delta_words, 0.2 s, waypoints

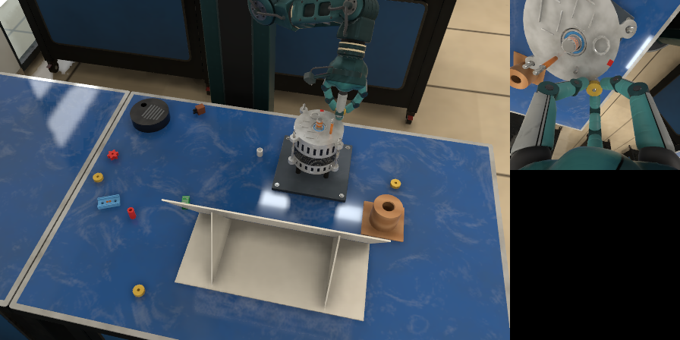R 201 806 838, 0 100 0, 25 0 97, 21, tips 0 -20 151, 16 9 151, -16 9 151. Base. Camera 981, -1 78 63, 100 1 0

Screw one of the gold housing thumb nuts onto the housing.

R left 1 up 1 near 1 cw 26 close 15t500505498i494497497m506496497 B500500500
